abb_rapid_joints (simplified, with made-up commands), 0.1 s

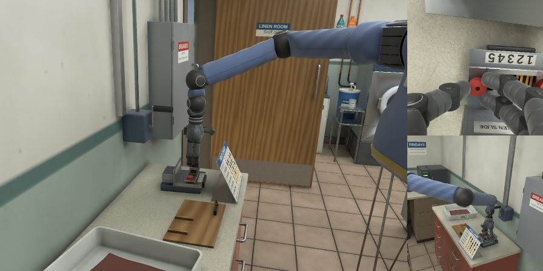R joints 87 69 -107 94 -70 -3 32, 684 -615 95, 1 0 -100, 15 99 0, 13, tips 0 -18 176, 15 18 178, -15 17 178. Torso joints 904. Camera 676 745 650, -2 -95 -30, -100 1 3
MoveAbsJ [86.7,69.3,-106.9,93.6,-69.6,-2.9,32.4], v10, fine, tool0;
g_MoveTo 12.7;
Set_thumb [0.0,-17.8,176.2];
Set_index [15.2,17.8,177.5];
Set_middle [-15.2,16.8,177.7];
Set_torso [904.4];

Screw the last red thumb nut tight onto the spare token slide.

MoveAbsJ [86.5,69.3,-106.9,93.6,-69.4,-3.0,32.4], v30, fine, tool0;
g_MoveTo 0.0;
Set_thumb [0.0,-6.7,171.6];
Set_index [15.2,8.4,174.0];
Set_middle [-15.2,8.4,174.7];
